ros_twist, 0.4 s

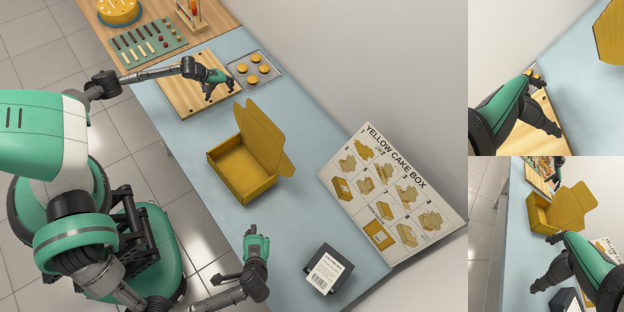R 491 -342 910, 18 9 -98, 34 93 14, 96, tips 15 -12 123, 23 104 125, 6 106 125, -10 40 66, -21 39 60. L 629 309 875, 3 0 -100, -99 -10 -3, 96, tips 15 12 123, 23 -104 125, 7 -106 125, -10 -40 66, -22 -39 60. Base. Camera 347 -552 1965, 18 45 -88, 93 -38 -1

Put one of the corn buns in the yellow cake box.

right_twist: {linear: {x: 0.000, y: 0.000, z: 0.000}, angular: {x: 0.00, y: 0.00, z: 0.00}}
right_gripper: {position: 0.096}
right_thumb: {thumb_x: 0.000, thumb_y: 0.000, thumb_z: 0.000}
right_index: {index_x: 0.000, index_y: 0.000, index_z: 0.000}
right_middle: {middle_x: 0.000, middle_y: 0.000, middle_z: 0.000}
right_ring: {ring_x: 0.000, ring_y: 0.000, ring_z: 0.000}
right_little: {little_x: 0.000, little_y: 0.000, little_z: 0.000}
left_twist: {linear: {x: 0.000, y: 0.000, z: 0.000}, angular: {x: 0.00, y: 0.00, z: 0.00}}
left_gripper: {position: 0.096}
left_thumb: {thumb_x: 0.000, thumb_y: 0.000, thumb_z: 0.000}
left_index: {index_x: 0.000, index_y: 0.000, index_z: 0.000}
left_middle: {middle_x: 0.000, middle_y: 0.000, middle_z: 0.000}
left_ring: {ring_x: 0.000, ring_y: 0.000, ring_z: 0.000}
left_little: {little_x: 0.000, little_y: 0.000, little_z: 0.000}
cmd_vel: {linear: {x: 0.112, y: 0.268}, angular: {z: -0.271}}
